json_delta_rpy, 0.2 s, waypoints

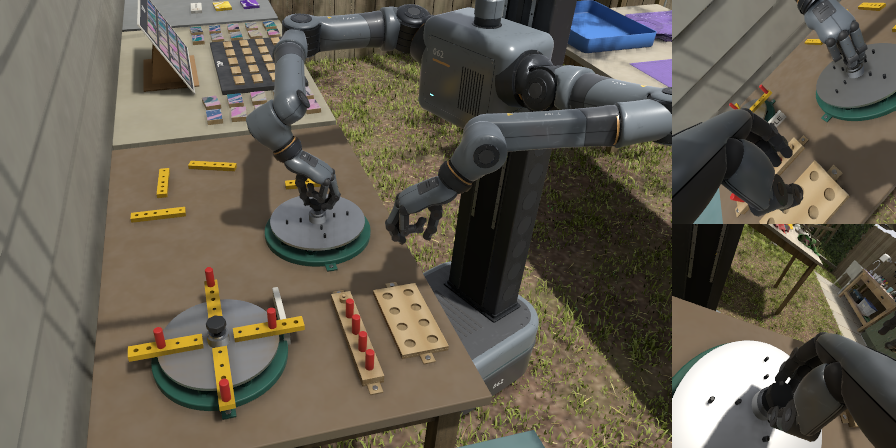R 529 -14 91, 0 -3 -100, -67 74 -2, 26, tips 16 24 123, 25 68 124, 6 67 124, -13 40 59. L 502 279 164, 0 0 -100, -82 57 0, 33, tips 17 -22 124, 26 -72 125, 6 -71 125, -13 -40 66. Base. Camera 1182 962 871, -48 -66 -58, -81 59 0

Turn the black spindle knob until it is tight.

{"right": {"position": {"x": -1.2, "y": -1.6, "z": 0.0}, "rotation": {"roll": 0.3, "pitch": -0.6, "yaw": -26.5}, "grip": 0.13, "thumb": {"thumb_x": 4.3, "thumb_y": 28.0, "thumb_z": -9.9}, "index": {"index_x": -1.0, "index_y": -13.6, "index_z": -3.8}, "middle": {"middle_x": 0.0, "middle_y": -12.6, "middle_z": -5.6}, "ring": {"ring_x": 0.0, "ring_y": 1.0, "ring_z": -1.3}}, "left": {"position": {"x": -1.2, "y": -0.1, "z": 1.1}, "thumb": {"thumb_x": 0.0, "thumb_y": -0.1, "thumb_z": 0.0}, "index": {"index_x": -0.4, "index_y": -0.1, "index_z": 0.0}, "middle": {"middle_x": 0.0, "middle_y": -0.1, "middle_z": -0.5}, "ring": {"ring_x": -0.1, "ring_y": 0.0, "ring_z": -0.3}}}
